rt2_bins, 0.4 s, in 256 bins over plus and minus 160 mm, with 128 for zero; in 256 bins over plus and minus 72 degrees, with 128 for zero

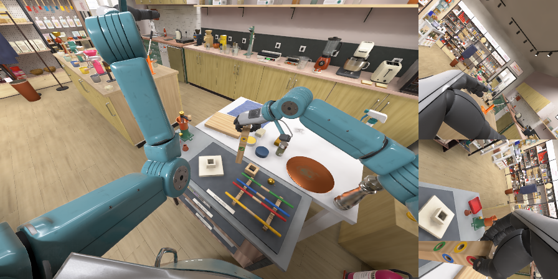R 560 -83 307, 48 -7 -88, 15 99 0, 24, tips 16 26 124, 24 65 125, 6 65 125. L 569 268 656, 99 -15 5, -15 -99 0, 96, tips 15 12 123, 21 -106 124, 4 -106 125. Base. Camera 101 10 672, 72 9 -69, 13 -99 0

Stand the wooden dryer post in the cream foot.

0 130 200 128 128 128 150 231 128 128 128 128 128 128 128 128 128 128 128 128 128 128 128 0 128 128 128 128 128 128 128 128 128 128 128 128
